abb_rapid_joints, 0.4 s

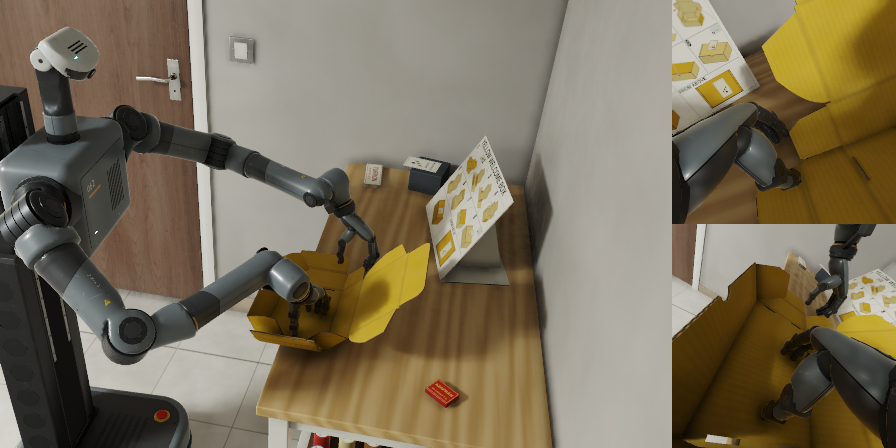R joints 44 32 -48 91 66 -61 -22, 586 3 798, 3 1 -100, 30 95 2, 81, tips 17 -2 123, 28 94 125, 6 97 125, -17 94 121. L joints 43 49 -43 82 59 -59 39, 685 239 820, -14 -26 -96, -99 -1 15, 53, tips 17 -12 124, 27 -81 125, 6 -82 125, -16 -82 121. Torso joints 602. Base. Camera 753 -1262 1870, -7 85 -53, 99 12 6
T_ROB_R: MoveAbsJ [43.7,31.6,-48.1,91.3,65.8,-60.5,-22.2], vmax, fine, tool0;
T_ROB_R: g_MoveTo 81.0;
T_ROB_R: Set_thumb [16.9,-2.0,123.1];
T_ROB_R: Set_index [27.9,94.4,124.9];
T_ROB_R: Set_middle [5.6,96.5,124.7];
T_ROB_R: Set_ring [-16.9,94.5,121.2];
T_ROB_L: MoveAbsJ [42.6,49.4,-42.7,81.9,58.8,-58.6,39.0], vmax, fine, tool0;
T_ROB_L: g_MoveTo 52.5;
T_ROB_L: Set_thumb [16.8,-12.3,123.5];
T_ROB_L: Set_index [26.7,-81.0,125.0];
T_ROB_L: Set_middle [5.6,-81.6,125.0];
T_ROB_L: Set_ring [-15.7,-81.5,121.0];
Set_torso [602.4];
Set_base [0.0,0.0,0.0];

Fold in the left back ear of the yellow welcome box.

T_ROB_R: MoveAbsJ [43.4,30.9,-48.9,89.2,66.2,-60.1,-23.1], vmax, fine, tool0;
T_ROB_R: g_MoveTo 79.5;
T_ROB_R: Set_thumb [18.5,1.7,123.7];
T_ROB_R: Set_index [27.8,94.9,124.8];
T_ROB_R: Set_middle [5.6,102.0,125.2];
T_ROB_R: Set_ring [-16.7,94.7,121.2];
T_ROB_L: MoveAbsJ [38.6,50.4,-43.6,93.0,51.6,-60.3,48.6], vmax, fine, tool0;
T_ROB_L: g_MoveTo 52.7;
T_ROB_L: Set_thumb [17.3,-12.6,123.5];
T_ROB_L: Set_index [26.7,-81.1,125.1];
T_ROB_L: Set_ring [-15.9,-81.4,121.0];
Set_torso [601.2];
